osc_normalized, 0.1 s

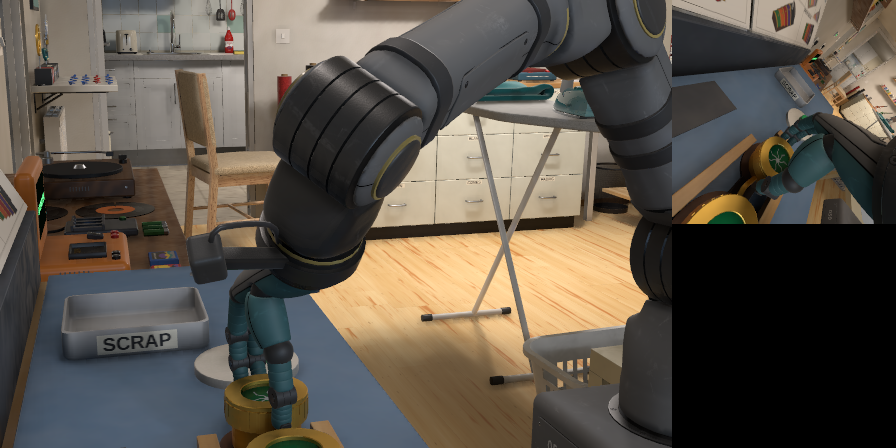R 491 77 64, 1 1 -100, 14 -99 -1, 60, tips 13 3 105, 17 76 106, 4 75 106. Camera 585 606 306, -26 -94 -23, -96 26 1

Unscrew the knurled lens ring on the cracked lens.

[0.000, 0.000, 0.000, -0.002, -0.005, -0.311, -0.49, 0.000, 0.000, 0.000, 0.000, 0.000, 0.000, 0.000, 0.000, 0.000]
